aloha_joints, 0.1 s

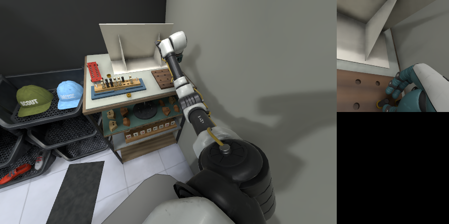R joints 56 40 70 8 -89 31, 566 -617 74, 3 -4 -100, 61 -79 5, 17, tips 15 31 125, 24 63 125, 6 63 126, -10 40 66, -22 39 59. Torso joints 244. Base. Head -46 45. Camera 110 -64 456, 40 -51 -76, -71 -70 9
[0.976, 0.706, 1.229, 0.138, -1.549, 0.535, 0.18, 0.015, 0.031, 0.125, 0.024, 0.063, 0.125, 0.006, 0.063, 0.126, -0.010, 0.040, 0.066, -0.022, 0.039, 0.059, 0.244, 0.000, 0.000, 0.000, -0.800, 0.779]

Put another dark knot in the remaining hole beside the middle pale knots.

[0.961, 0.706, 1.235, 0.139, -1.541, 0.542, 0.17, 0.015, 0.033, 0.125, 0.024, 0.062, 0.125, 0.006, 0.062, 0.126, -0.010, 0.040, 0.066, -0.021, 0.039, 0.059, 0.244, 0.000, 0.000, 0.000, -0.799, 0.779]
